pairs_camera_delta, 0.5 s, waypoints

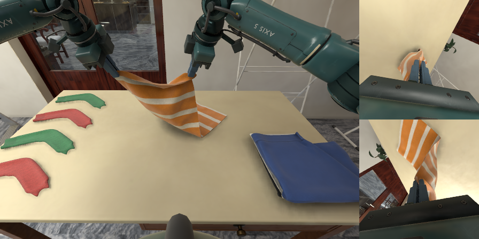R 38 -153 508, -22 44 87, 0 89 -45, 3. L -205 -150 504, 21 43 88, 0 -90 44, 4. Base. Head 0 40. Camera 649, 0 -76 -64

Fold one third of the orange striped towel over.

R: position x=+20 y=-65 z=-39 rotation rx=+9.2 ry=+0.0 rz=+0.0 grip=-1 | L: position x=+19 y=-67 z=-37 rotation rx=+9.5 ry=+0.0 rz=+0.0 grip=-3 | head pan=+0.1 tilt=+0.0
